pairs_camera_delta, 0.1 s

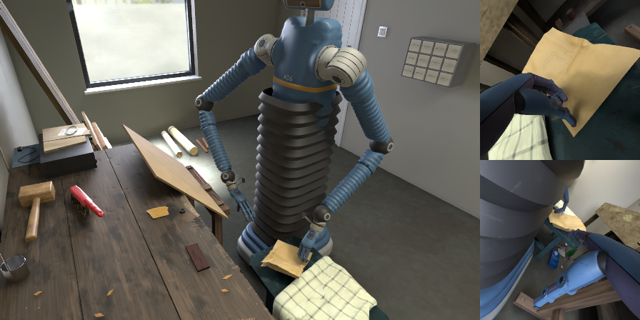R 18 315 1830, 13 93 33, 49 23 -84, 116, tips 16 -20 141, 26 152 119, 4 172 118, -17 156 119. L 336 486 1595, 1 87 50, 64 -39 66, 37, tips 15 -15 144, 23 -67 142, 6 -67 142, -10 -68 137. Camera 1569, 1 -88 -48

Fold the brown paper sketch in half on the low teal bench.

R: position x=+0 y=+0 z=+0 rotation rx=+0.1 ry=+0.0 rz=+0.0 thumb thumb_x=+0 thumb_y=+0 thumb_z=+0 index index_x=+0 index_y=+0 index_z=+0 middle middle_x=+0 middle_y=+0 middle_z=+0 ring ring_x=+0 ring_y=-1 ring_z=+0 | L: position x=+1 y=+1 z=+0 rotation rx=-0.1 ry=+0.9 rz=+0.4 grip=+1 thumb thumb_x=+0 thumb_y=+0 thumb_z=+0 index index_x=+0 index_y=+0 index_z=+0 middle middle_x=+0 middle_y=+0 middle_z=+0 ring ring_x=+0 ring_y=+0 ring_z=+0
